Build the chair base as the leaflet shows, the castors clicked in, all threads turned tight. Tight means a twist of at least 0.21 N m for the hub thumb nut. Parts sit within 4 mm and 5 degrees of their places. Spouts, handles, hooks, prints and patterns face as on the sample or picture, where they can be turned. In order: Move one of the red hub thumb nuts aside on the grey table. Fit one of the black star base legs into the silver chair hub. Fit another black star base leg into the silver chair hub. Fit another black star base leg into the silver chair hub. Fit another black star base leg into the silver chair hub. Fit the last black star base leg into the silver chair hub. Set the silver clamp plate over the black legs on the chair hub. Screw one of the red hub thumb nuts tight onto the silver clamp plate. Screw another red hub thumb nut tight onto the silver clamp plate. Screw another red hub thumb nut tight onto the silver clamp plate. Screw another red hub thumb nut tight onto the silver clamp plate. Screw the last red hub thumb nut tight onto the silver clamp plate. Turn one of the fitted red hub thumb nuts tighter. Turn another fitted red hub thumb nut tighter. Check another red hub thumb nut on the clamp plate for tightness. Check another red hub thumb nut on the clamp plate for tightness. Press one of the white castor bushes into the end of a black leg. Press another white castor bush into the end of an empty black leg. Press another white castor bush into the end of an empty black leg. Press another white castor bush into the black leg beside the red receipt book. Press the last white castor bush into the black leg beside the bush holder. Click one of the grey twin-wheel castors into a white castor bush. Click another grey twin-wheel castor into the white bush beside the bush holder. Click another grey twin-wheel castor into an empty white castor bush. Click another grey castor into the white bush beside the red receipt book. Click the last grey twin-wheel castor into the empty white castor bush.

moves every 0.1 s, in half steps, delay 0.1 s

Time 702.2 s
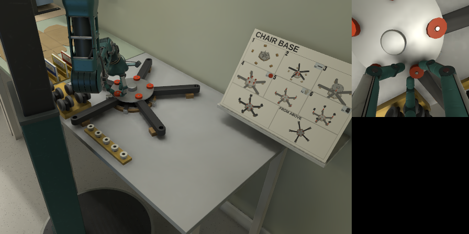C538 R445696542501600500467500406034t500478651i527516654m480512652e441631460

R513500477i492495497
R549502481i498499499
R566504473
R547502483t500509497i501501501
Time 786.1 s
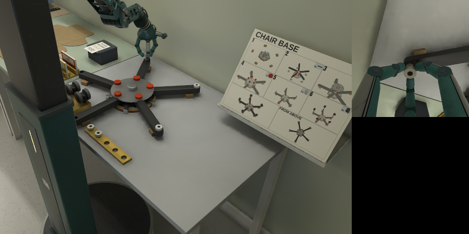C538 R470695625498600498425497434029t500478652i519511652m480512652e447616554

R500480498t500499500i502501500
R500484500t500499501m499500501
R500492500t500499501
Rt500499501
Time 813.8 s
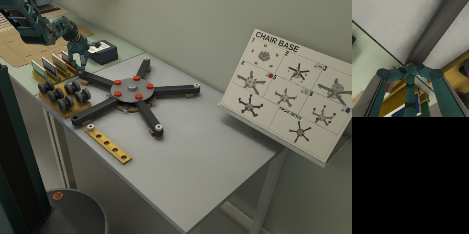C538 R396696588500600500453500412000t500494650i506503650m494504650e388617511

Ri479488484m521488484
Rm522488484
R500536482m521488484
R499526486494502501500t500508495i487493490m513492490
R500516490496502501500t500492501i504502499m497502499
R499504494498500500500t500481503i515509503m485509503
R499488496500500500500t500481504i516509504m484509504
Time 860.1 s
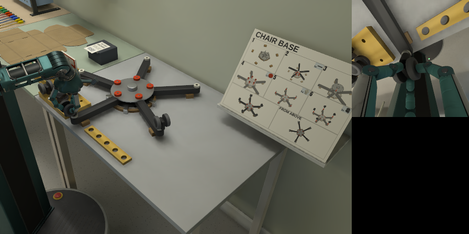C538 R408686498484599504476500403031t500475649i517510648m477513649e358625441

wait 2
Rt500512495i487492493m516490493
R502502502t500499500i499500500m501500500
Ri501500500m499500500
R501502504501500496500t500499500i501501500m499501500
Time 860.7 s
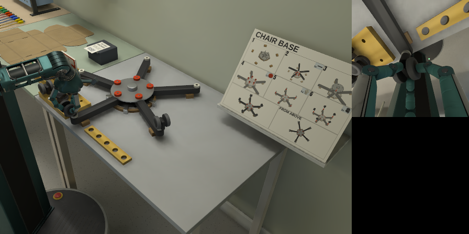C538 R408686498484599504476500403033t500474650i518510649m477513650e358625441

R499502504501500494500t500499500m499501500
R497500503498500492500t500498500i501501499m499501500
R495502503495502489500t500489501i512507501m492505501
R495502505495502487500t500485502i517510502m489506502
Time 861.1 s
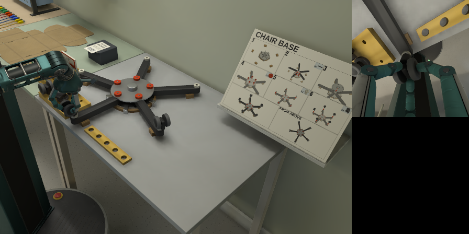C538 R408686498488599504476501403038t500472650i520512649m474515650e359625438

R495502503497502486500t500484502i513507503m489506502
R495500503497502488500t500492502m496502502
R497500503498502490500t500500501
R497498503498502492500t500504501
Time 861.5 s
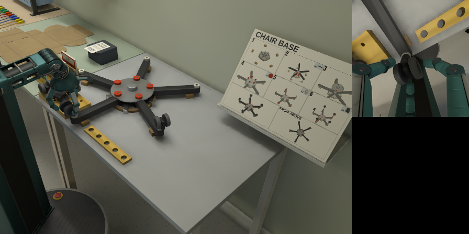C538 R407687499497600501475500403068t500455652i535520652m463521652e363623430

Rt500503500
R500500500500500498500
hold
hold
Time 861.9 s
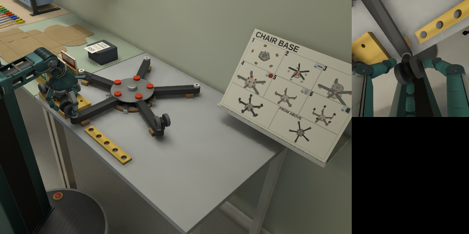C538 R407687499501600500474501403065t500459653i535520652m464521653e366623427

R496500501500504500500t500503500i498499501m503499500
R495502503500508500500t500509500i494496501m507496500
R497500503500508500500t500512500i490494500m511494500
R498500500t500512500i489494500m511494500
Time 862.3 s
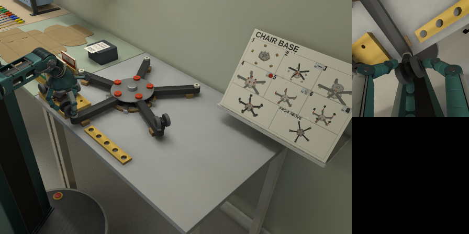C538 R406687499501600500471501404056t500464653i532518653m468518653e367623426

Rt500504498i496498498m505497498
Rt500511495i489494495m515492493
Rt500519492i480489490m523486488
Rt500520492i479488490m524486488
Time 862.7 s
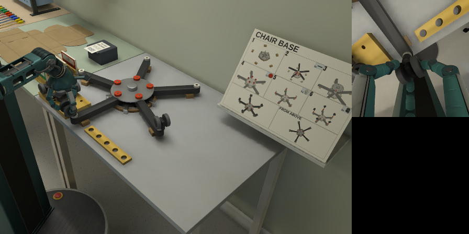C538 R406687499501600500470500405050t500466652i527516652m470517652e368623425

hold
Ri481489491m523486489
R500500500500498502500t500523491i477486488m528483486
R503500497499492504500t500531485i468481480m536478477
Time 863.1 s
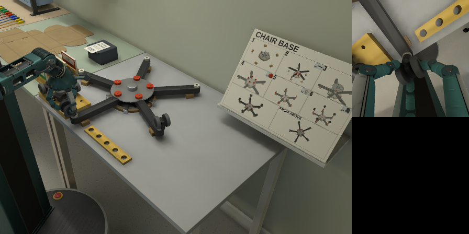C538 R406687499500600500470500405049t500466652i527515651m471517652e368623425

R507500496499488504500t500532485i467481479m538477476
R503502497m538477476
R502504498500496500500m538477476
R499508496
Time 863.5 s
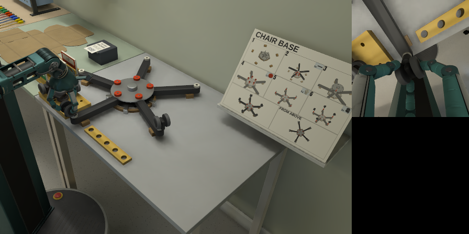C538 R406687499498600500475500403048t500467652i526515651m471517652e364623429

R499514494498500502500
R496518493495500503500i468481481m538477476
R496522491m538477476
R496522491i467481479m538478476
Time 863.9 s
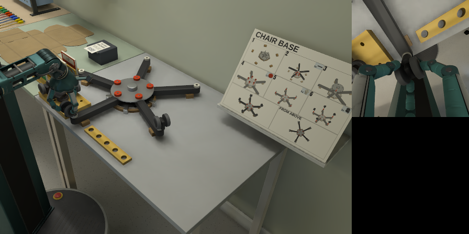C538 R406687499498600500476500403047t500467651i525515650m471517652e364623429

hold
R499512494496500501500
R500504498498500500500
R500498500
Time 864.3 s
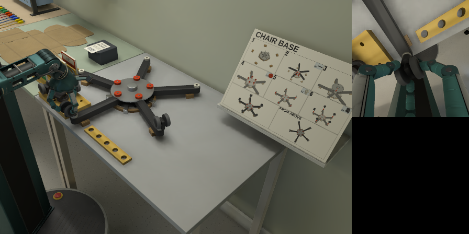C538 R406688499498600501476500403047t500467651i525514650m471517652e364623429

R502492502500500498500
hold
hold
R500498502500500500500t500523489i476486485m532482480
